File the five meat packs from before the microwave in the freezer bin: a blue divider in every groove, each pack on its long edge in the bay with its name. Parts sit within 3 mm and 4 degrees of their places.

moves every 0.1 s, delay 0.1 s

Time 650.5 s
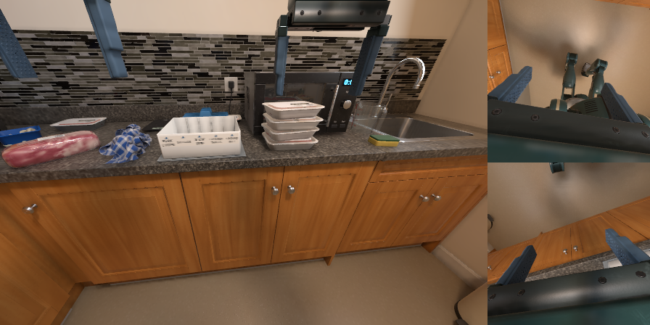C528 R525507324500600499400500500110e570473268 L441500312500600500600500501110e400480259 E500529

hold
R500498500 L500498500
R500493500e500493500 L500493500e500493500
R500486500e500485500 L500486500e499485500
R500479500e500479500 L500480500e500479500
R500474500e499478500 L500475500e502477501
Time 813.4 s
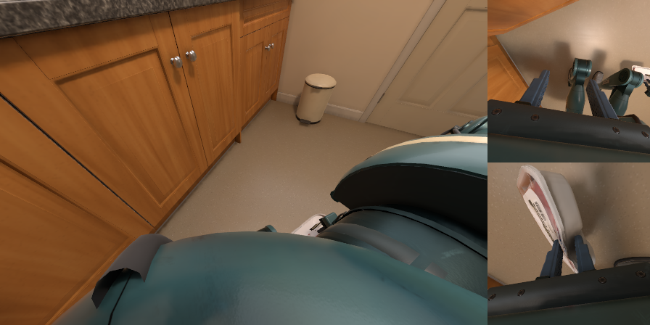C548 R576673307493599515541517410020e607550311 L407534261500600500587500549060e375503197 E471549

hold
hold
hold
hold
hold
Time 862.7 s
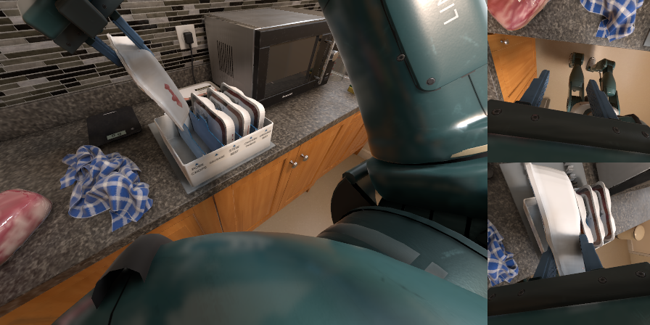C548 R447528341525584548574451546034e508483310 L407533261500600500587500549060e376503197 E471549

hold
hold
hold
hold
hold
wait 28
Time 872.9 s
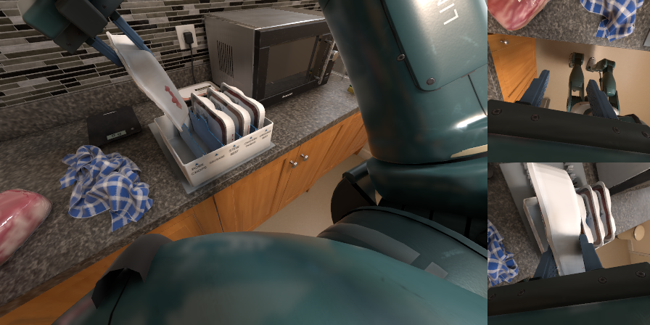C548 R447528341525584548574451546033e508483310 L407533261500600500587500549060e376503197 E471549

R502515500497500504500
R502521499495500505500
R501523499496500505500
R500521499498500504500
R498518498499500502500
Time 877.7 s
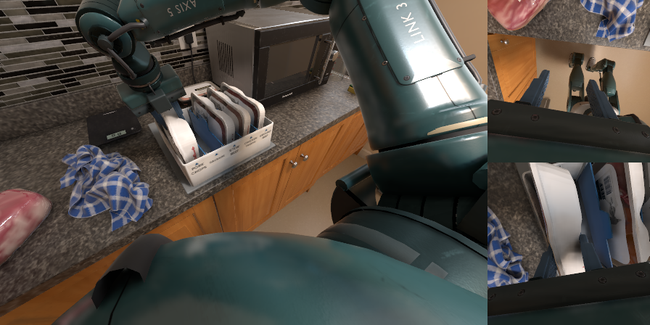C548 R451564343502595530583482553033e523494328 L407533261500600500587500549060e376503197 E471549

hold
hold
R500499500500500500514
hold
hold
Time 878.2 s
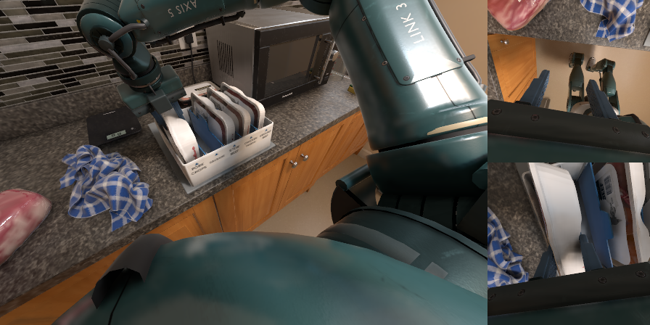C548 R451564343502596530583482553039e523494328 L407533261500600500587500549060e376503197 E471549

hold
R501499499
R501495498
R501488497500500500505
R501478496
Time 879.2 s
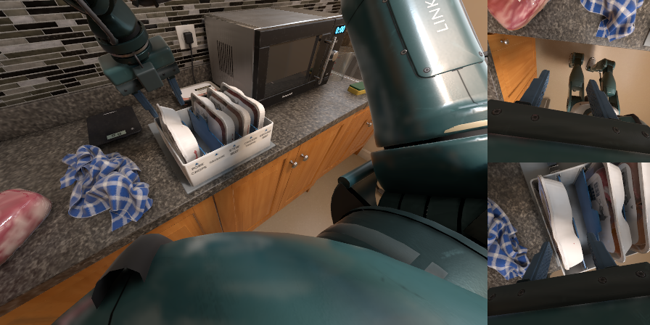C548 R451551341502595530583482553056e525490326 L407533261500600500587500549060e376503198 E471549

hold
hold
R500499500 L500498500
R500494500e500492499 L500493500e500493500
R500486500e501484499 L500486500e500485500
R500478499e501479500 L500479500e500479500
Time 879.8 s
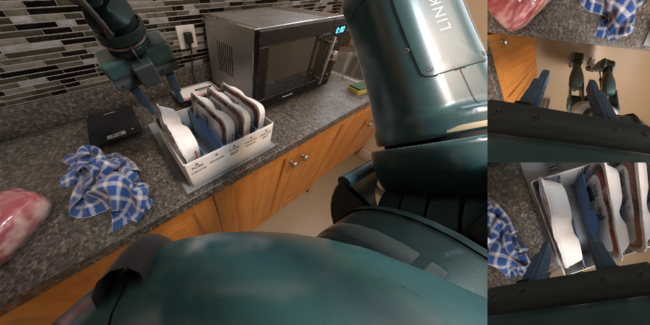C548 R451550341502595530583482553056e525488325 L407533261500600500587500549060e376502197 E471549

R500473499e501477499 L500473500e501477501
R500475500e501478499 L500475500e501477501
R500478500e501479500 L500478500e500479500
R500481500e500479501 L500480500e500480500
R500479501e501478500 L500478500e500479500
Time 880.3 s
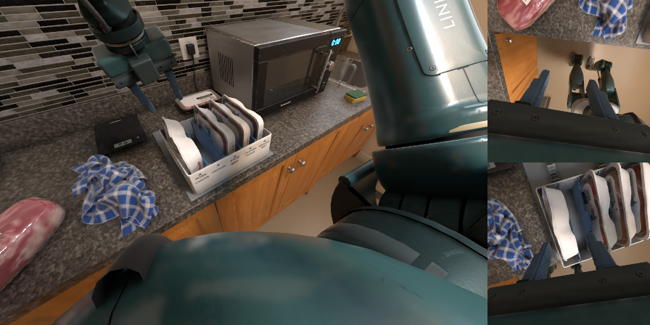C548 R451548341502595530583482553056e525489325 L407531261500600500587500549060e376502198 E471549

R500480500e501479500 L500480500e500479500
R500479500e500479500 L500480500e500479500
R500483500e500480501 L500483500e499480499
R500489500e500484502 L500489500e499485499
hold
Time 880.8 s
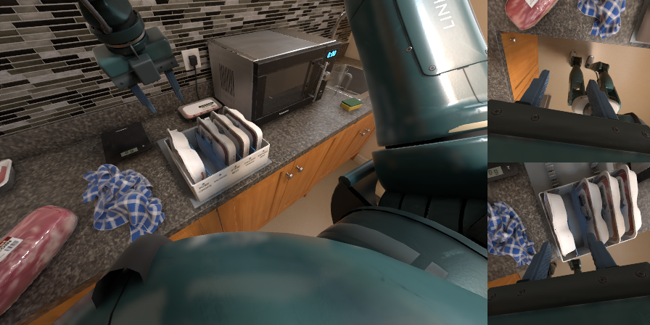C548 R451550341502595530583482553056e525488325 L407533261500600500587500549060e376502198 E471549

hold
hold
hold
R500499500
B500500503
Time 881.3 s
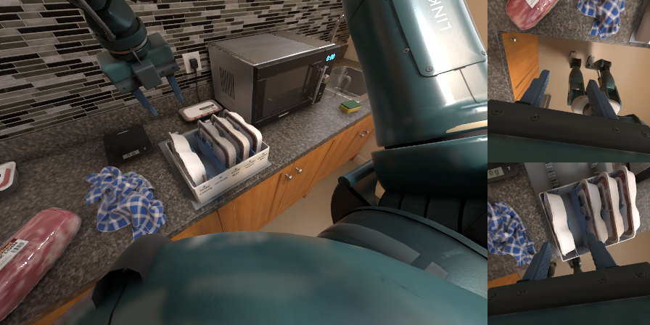C548 R451551341502595530583482553056e525489326 L407534261500600500587500549060e376503197 E471549

B502498513
B504496528
B505493544
B507492557
B508491567
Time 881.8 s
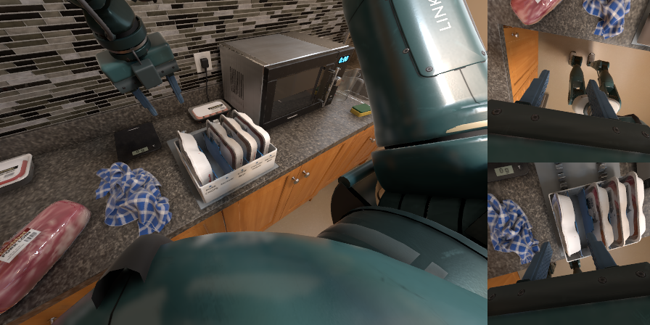C548 R451551341502595530583482553056e523489327 L407534261500600500587500549060e377503195 E471549

B509490572
B509489573
B509490570
B508491563
B506493554
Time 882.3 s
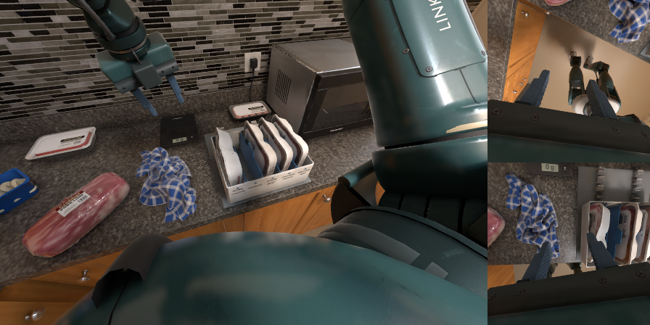C548 R451551341502595530583482553056e525489325 L407534261500600500587500549060e376503197 E471549

B505494542
B503496526
hold
hold
hold
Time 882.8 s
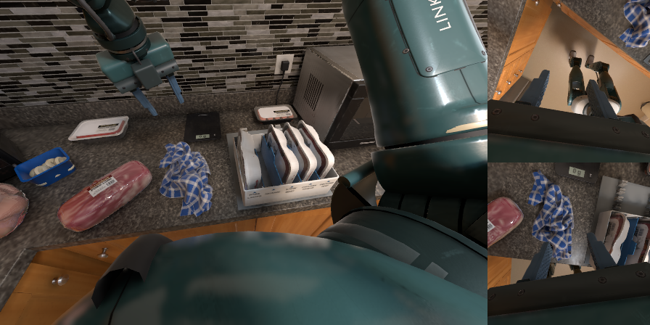C548 R451551341502595530583482553056e525489325 L407534261500600500587500549060e376503197 E471549

hold
hold
R506500505500504502500
R513500512500508504500
R525500522501515507500
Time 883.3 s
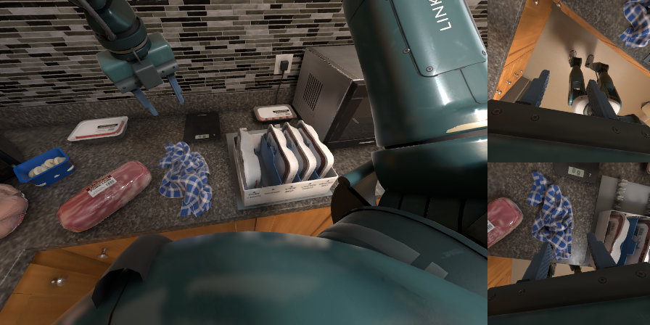C548 R453551342501595530585483550056e528489327 L407534261500600500587500549060e376503198 E471549

R534500530502521510503
R541499535502524512500
R543499537501525513500
R543500537501526513500e546505502
R543500538502527513500e543506499
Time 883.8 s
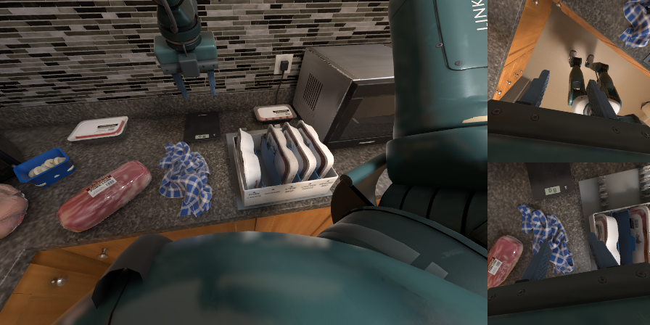C548 R469550357495595532599499517059e546491330 L407534261500600500587500549060e376503198 E471549

R543499538502526513500e541509498
R544499537501526513503e539512497
R544499538501526513500e537518499
R544500538502526513504e535523501
R544500537502526512500
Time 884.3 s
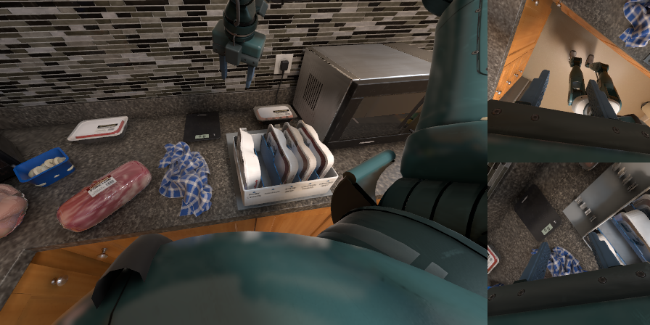C548 R492550377489592538592523469062e568496329 L407533261500600500587500549060e376503198 E471549

R545500538502527512500
R543502537502526512500e523521498
R541508534501524512500e520523499
R537521531501521511500
R532533527502519509500
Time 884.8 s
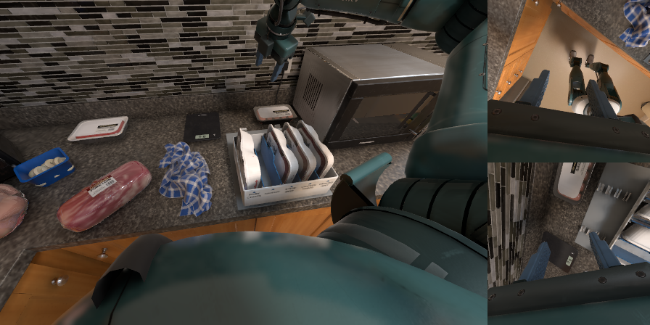C548 R514552397489588545561542433063e582508329 L407533261500600500587500549060e376503198 E471549

R526546523501516507500e512527502
R522555520501513506500e509527503
R522561519501513506500e506524503
R521560518501512506500
R520560517501512506500
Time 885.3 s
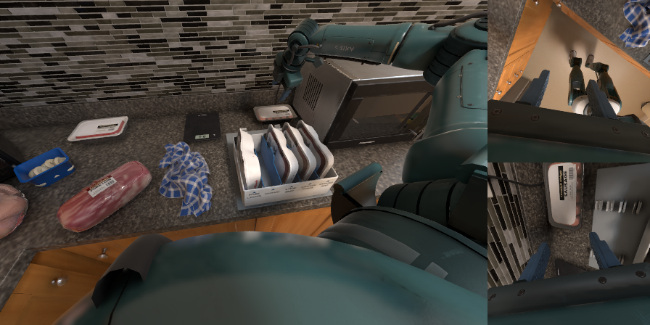C548 R528576409490586550533550420063e587521330 L407534261500600500587500549060e376503197 E471549

R518555516501511506500
R514541512501508504500
R509526507501505502500
R503511503501502501500
R500503501
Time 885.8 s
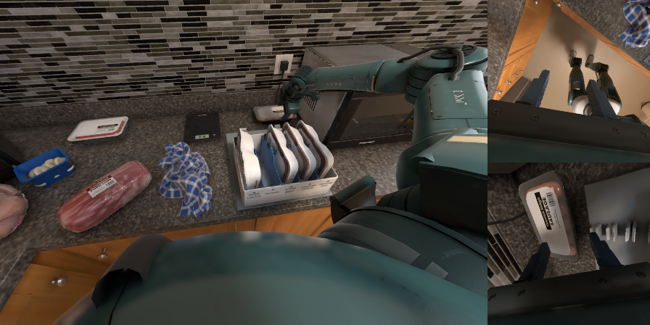C548 R537602416492585552514553416063e585530332 L407534261500600500587500549060e376503197 E471549

hold
R500500500
R500500500
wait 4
R500504505
R499510511501500501500
R497519520502499501500
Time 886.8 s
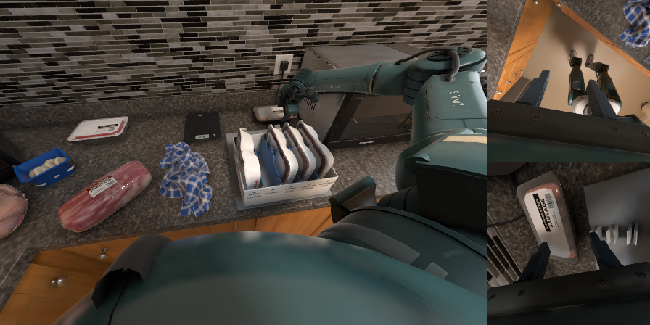C548 R537602418492585552514553416063e585530333 L407534261500600500587500549060e376503198 E471549

R496525527502498500497
R497526526502498500500
R498523520502499501494
R498518513
R498514508
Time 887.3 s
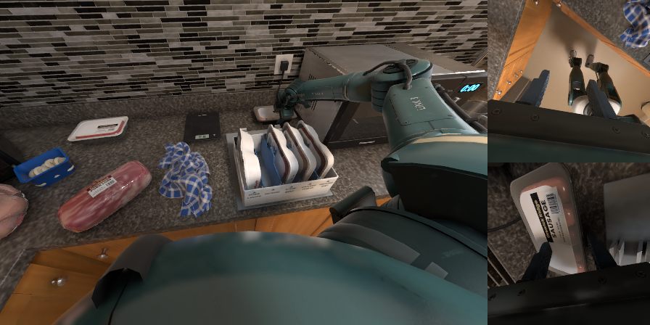C548 R535614429490583555515556418057e574537339 L407534261500600500587500549060e376503197 E471549

R499509505
R500506503
hold
R500501500
hold
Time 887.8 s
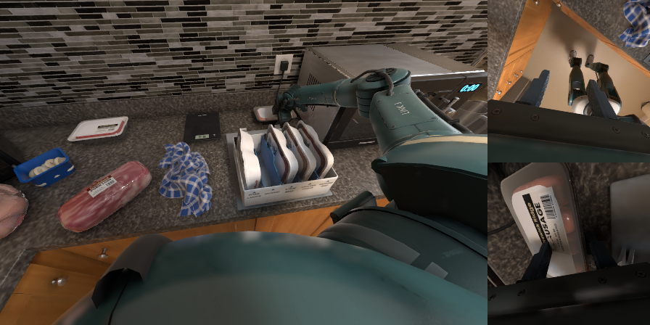C548 R535618432489583555514556419057e570541340 L407534261500600500587500549060e376503198 E471549

R500501500499499499494
hold
R500501500500500500494
hold
R500500500500500500494
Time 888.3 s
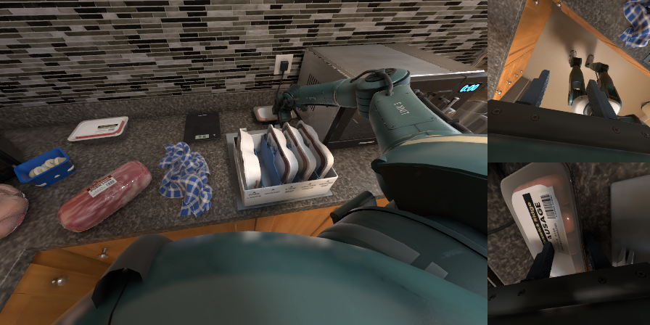C548 R535618432489583555515556419048e570541340 L407534261500600500587500549060e376503198 E471549

hold
R500501500499500500494
hold
R500501499500500500494
hold
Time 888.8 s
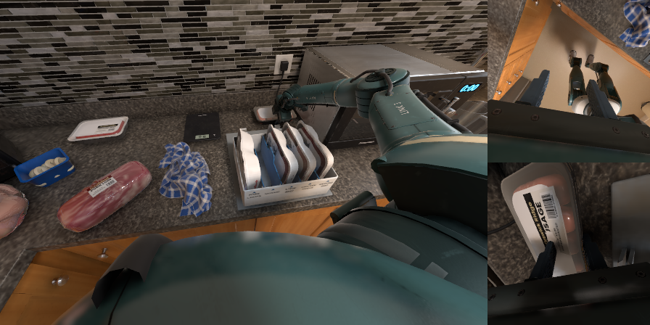C548 R535618432489583555515556419039e570541340 L407534261500600500587500549060e376503198 E471549

R501502500500500500494
hold
hold
R500501499499500500494
hold
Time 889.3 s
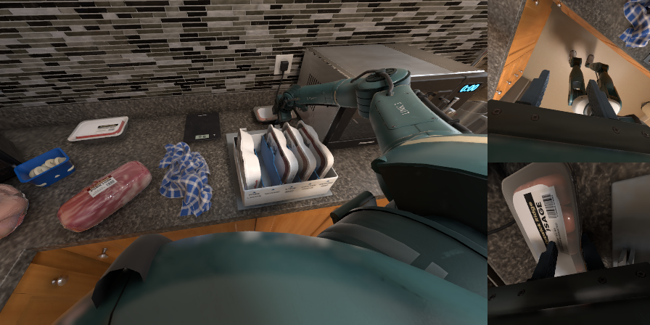C548 R535618432489582555515557419035e570541340 L407534261500600500587500549060e376503198 E471549

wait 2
R501502499499500499494
hold
R500502499
hold
R500502499500500500494
hold
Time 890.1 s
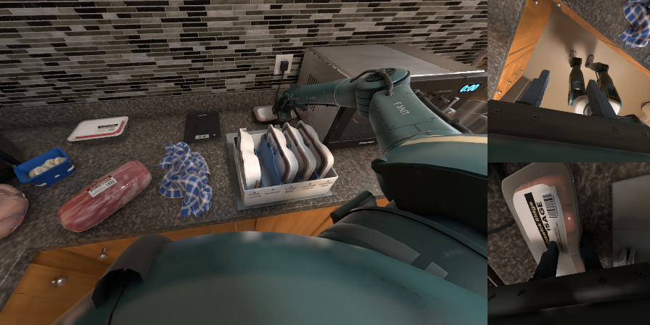C548 R535618432489583555515556419032e570541340 L407534261500600500587500549060e376503198 E471549

hold
hold
R501502499499500500494
hold
R501502499499500499504
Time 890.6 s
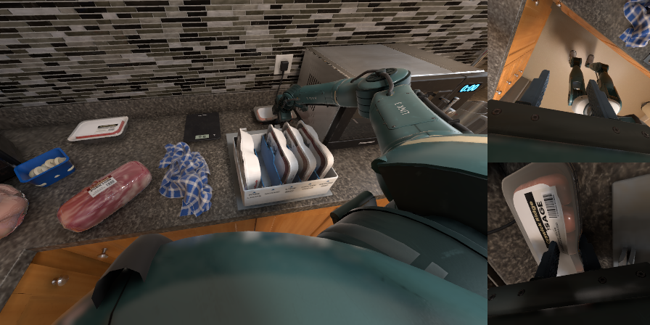C548 R535618432489582556515557419031e570541340 L407534261500600500587500549060e376503198 E471549

hold
hold
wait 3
R501502499499500500504
hold
hold
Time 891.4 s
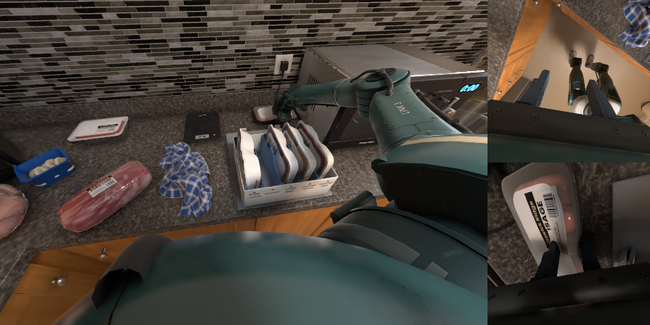C548 R535618432489583555515556419030e570541340 L407534261500600500587500549060e376503198 E471549

R501499499497501499500
R501494499494501499500
R501486498489500498504
R501478498486500497500
R499471498485500498504
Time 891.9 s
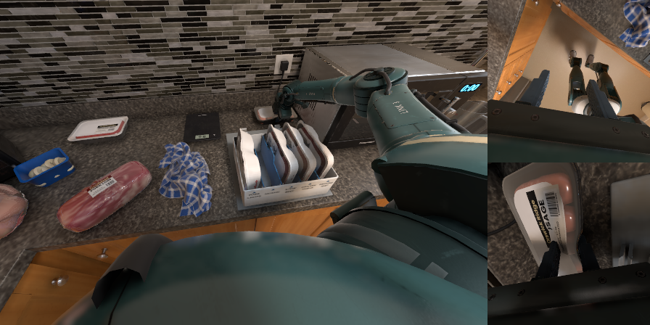C548 R535616431491587548516549414029e568540341 L407534261500600500587500549060e376503197 E471549

R499467497486500498500
R499461496488500498500
R500459495490500498504
R501457494493500499500
R501457493495500499500
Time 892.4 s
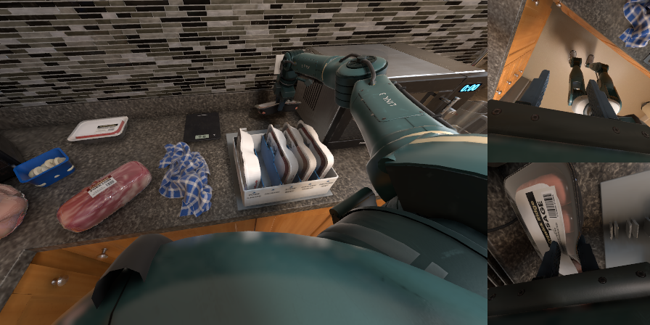C548 R535599430495597525518525405027e556535344 L407534261500600500587500549060e376503197 E471549

R502455493
R502454493499500500500
R502454493499500500500
R501455492499500500500
R500454492499500500500
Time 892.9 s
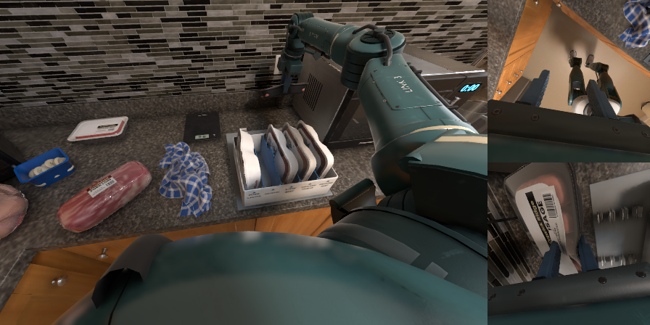C548 R536576426496598519518519404027e556525343 L407534261500600500587500549060e375503197 E471549

R501454492
R501455491
R500457488500499500500
R498461483500498500500
R495465477500496500500
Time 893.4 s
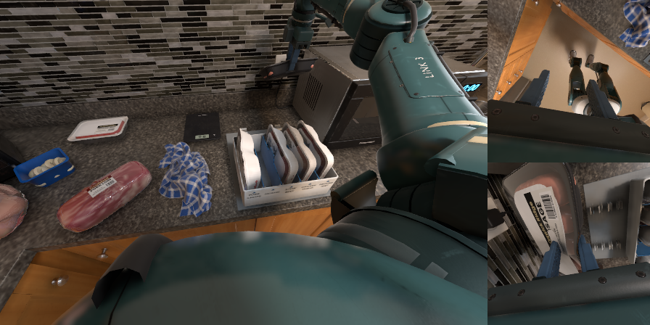C548 R537551421496598517519518403027e558512339 L407534261500600500587500549060e376503197 E471549

R493470471500495500500
R492474466500493500500e530485485
R491476463500493500500
R489477461500493500500
R489477461500492500500
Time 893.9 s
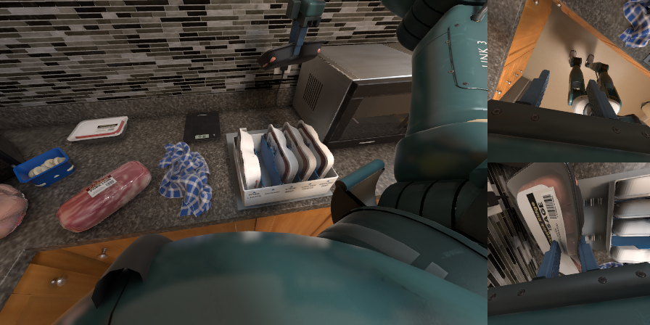C548 R533539406495598517528517406027e570506334 L407534261500600500587500549060e376503197 E471549

R489477462500492500500
R490477464500493501500
R491479466500494501500
R493484474500495500500
R495490484500497500500
